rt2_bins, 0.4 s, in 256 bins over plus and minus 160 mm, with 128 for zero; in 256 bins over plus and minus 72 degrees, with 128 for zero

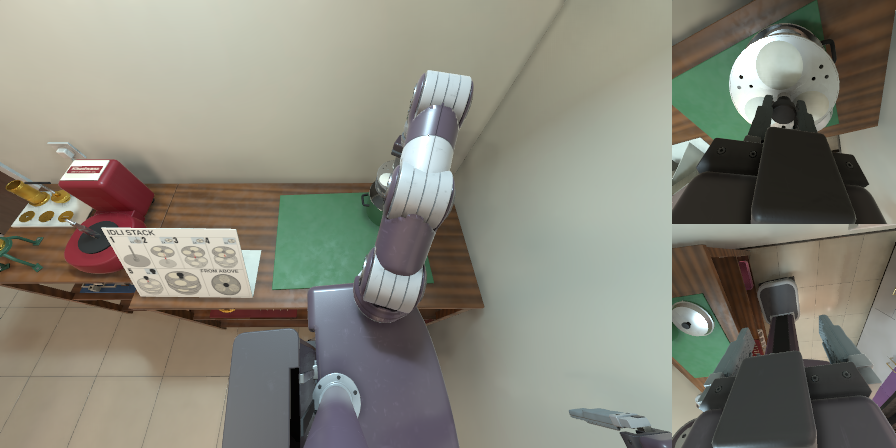R 337 -94 434, 0 0 -100, 0 -100 0, 94. L 230 629 272, 0 1 -100, 81 -59 0, 32. Base. Head 85 60. Camera -53 70 920, 4 49 -87, 100 -9 0

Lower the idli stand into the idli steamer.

0 128 128 128 128 128 128 0 128 128 104 127 129 126 255 128 128 128 128 128
